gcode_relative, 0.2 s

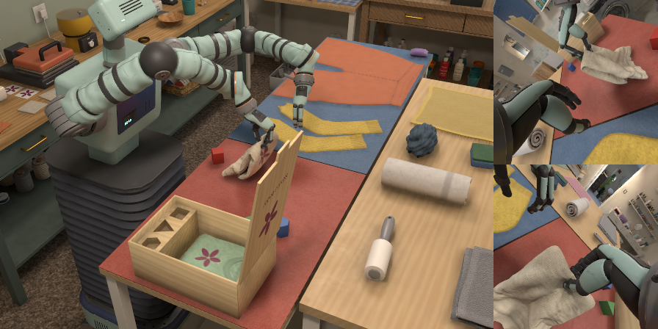R 479 115 123, -4 0 -100, 100 0 -4, 3, tips 12 24 105, 18 40 105, 4 40 106. L 520 276 122, 3 -8 -100, -34 94 -9, 31, tips 13 -18 104, 18 -61 105, 3 -61 105. Base. Camera 1076 -1083 1004, -39 71 -58, 89 46 -3

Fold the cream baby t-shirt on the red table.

T1 G91 G1 X-2.4 Y-1.3 Z20.7 A0.0 B-1.4 C0.0 S0.0
T2 G91 G1 X0.0 Y0.0 Z0.0 A0.0 B0.0 C0.0 S30.7
